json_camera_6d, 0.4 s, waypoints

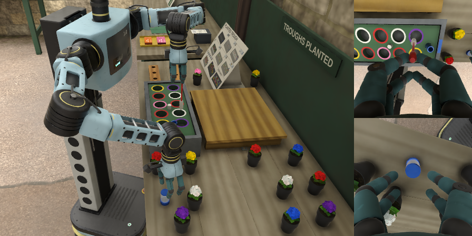R -23 234 1022, -3 81 58, -39 -55 74, 48, tips 19 -33 131, 19 32 131, -19 32 131, -19 -32 131. L 1 -151 1164, -2 80 59, 13 59 -80, 8, tips 18 11 131, 19 -12 131, -19 -6 130, -19 6 130. Base. Camera 862, 2 -81 -59
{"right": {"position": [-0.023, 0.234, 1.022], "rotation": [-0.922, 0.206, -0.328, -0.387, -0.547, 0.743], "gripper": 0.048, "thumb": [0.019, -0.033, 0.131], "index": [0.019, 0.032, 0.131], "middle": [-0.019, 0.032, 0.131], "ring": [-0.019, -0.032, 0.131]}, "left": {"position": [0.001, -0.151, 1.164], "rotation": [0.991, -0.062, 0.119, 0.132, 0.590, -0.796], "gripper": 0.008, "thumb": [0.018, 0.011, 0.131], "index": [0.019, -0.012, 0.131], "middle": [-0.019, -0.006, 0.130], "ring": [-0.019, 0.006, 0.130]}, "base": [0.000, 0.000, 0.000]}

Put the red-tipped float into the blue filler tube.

{"right": {"position": [-0.023, 0.234, 1.022], "rotation": [-0.922, 0.207, -0.327, -0.386, -0.547, 0.742], "gripper": 0.049, "thumb": [0.019, -0.033, 0.131], "index": [0.019, 0.033, 0.132], "middle": [-0.019, 0.033, 0.132], "ring": [-0.019, -0.033, 0.132]}, "left": {"position": [-0.025, -0.107, 1.110], "rotation": [0.991, -0.061, 0.121, 0.134, 0.581, -0.803], "gripper": 0.000, "thumb": [0.018, 0.004, 0.127], "index": [0.019, 0.002, 0.125], "middle": [-0.019, 0.004, 0.125], "ring": [-0.019, -0.004, 0.125]}, "base": [0.000, 0.000, 0.000]}
